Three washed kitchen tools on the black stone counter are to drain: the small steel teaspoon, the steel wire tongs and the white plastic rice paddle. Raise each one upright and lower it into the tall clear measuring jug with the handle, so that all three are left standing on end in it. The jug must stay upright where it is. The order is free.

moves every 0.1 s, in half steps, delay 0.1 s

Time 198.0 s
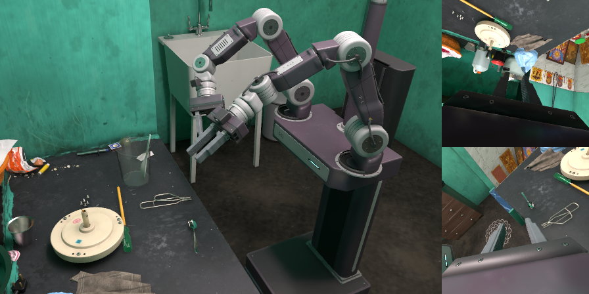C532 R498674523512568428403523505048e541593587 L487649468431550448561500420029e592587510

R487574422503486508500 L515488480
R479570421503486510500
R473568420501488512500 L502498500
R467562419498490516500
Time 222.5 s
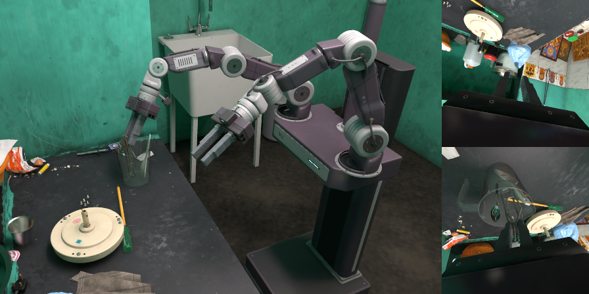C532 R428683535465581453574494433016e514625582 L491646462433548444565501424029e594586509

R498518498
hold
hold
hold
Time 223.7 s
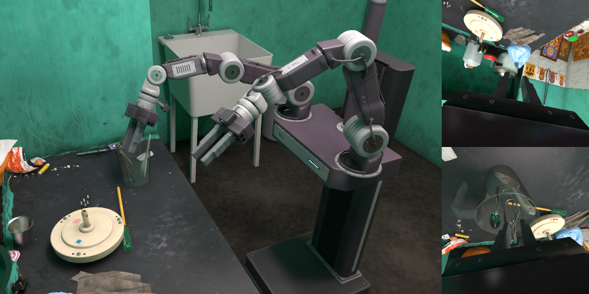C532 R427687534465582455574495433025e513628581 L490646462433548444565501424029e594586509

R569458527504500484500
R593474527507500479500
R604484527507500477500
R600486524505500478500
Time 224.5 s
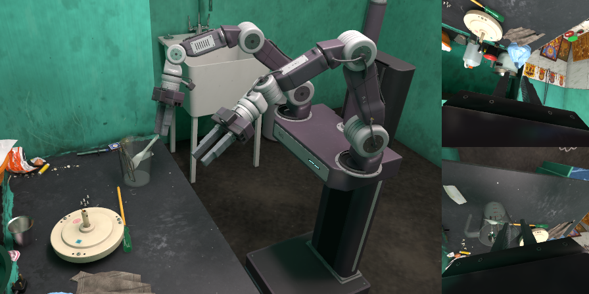C532 R455676543481589459572484432025e529603586 L491646462433548444565501424029e594586509

hold
hold
hold
hold
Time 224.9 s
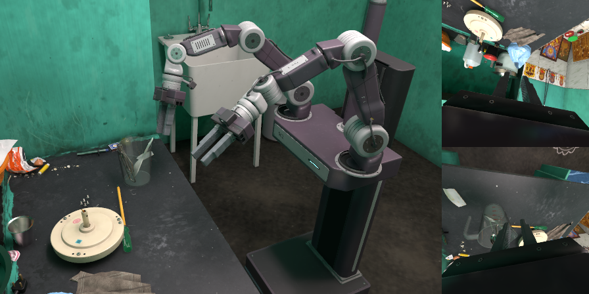C532 R456676543483590459572482433025e529603586 L490646462433548444565501424029e593586509

hold
hold
R502498500
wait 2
R529490508500500498500
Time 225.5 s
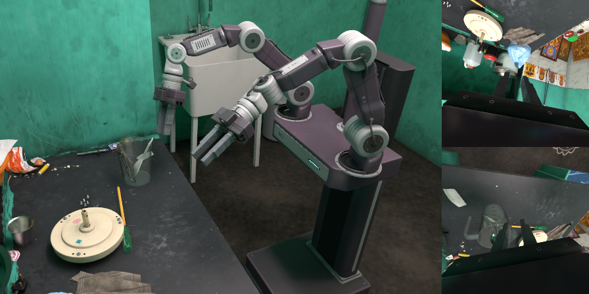C532 R457676543484590459572482433025e529603586 L491646462433548444565501424029e594586509

R555482513501500494500
R572472517503500492500
R578468518503500492500
R572470517
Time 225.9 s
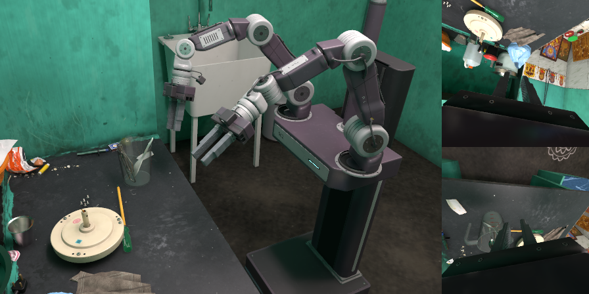C532 R465673546486590460571481432025e536597587 L491646462433548444565501424029e594586509

R561476513500500496500
R535484508
hold
R504498500
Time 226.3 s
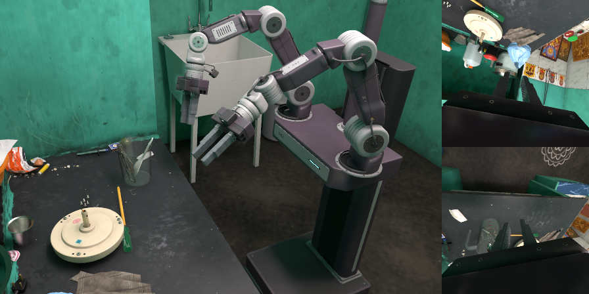C532 R477668548488591460570479432025e545590590 L491646462433548444565501424029e593586509

hold
hold
hold
R502498500
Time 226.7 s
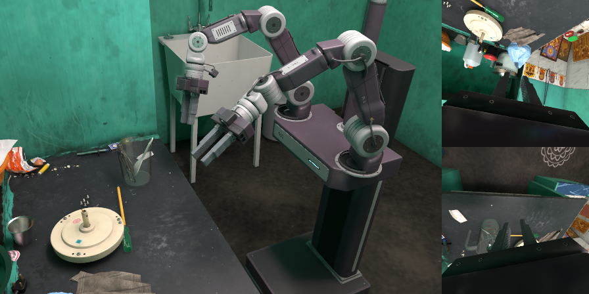C532 R477668548489591460570479432025e545590590 L491646462433548444565501424029e593586509

hold
hold
hold
hold
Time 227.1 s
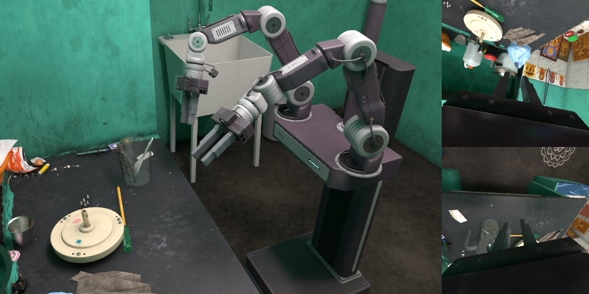C532 R477668548489591460570479432025e545591590 L490646462433548444565501424029e593586509

hold
hold
hold
hold
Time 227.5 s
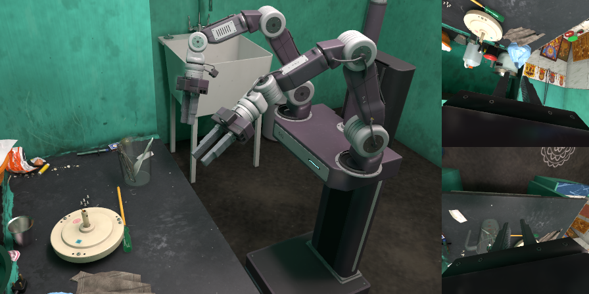C532 R477668548489591460570479432025e545590590 L491646462433548444565501424029e593586509

hold
hold
hold
hold
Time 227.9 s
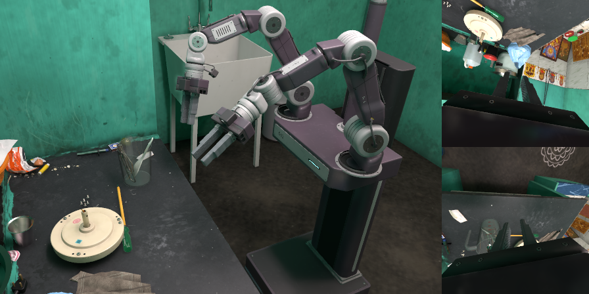C532 R477668548489591460570479432025e545590590 L491646462433548444565501424029e593586509

done
